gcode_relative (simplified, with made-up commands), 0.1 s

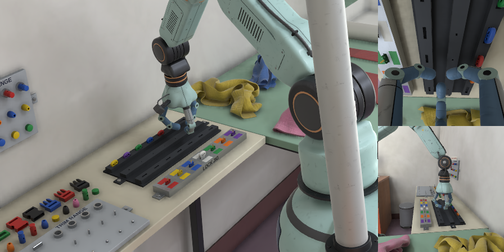R 422 -358 45, -3 -11 -99, 71 -71 6, 22, tips 0 -19 132, 16 10 132, -16 10 132. Base. Camera -176 1067 855, 34 -82 -46, -94 -34 -7

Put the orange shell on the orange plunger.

G91 G1 X14.0 Y-14.9 Z-0.9 A-1.2 B0.0 C0.2 S20.0
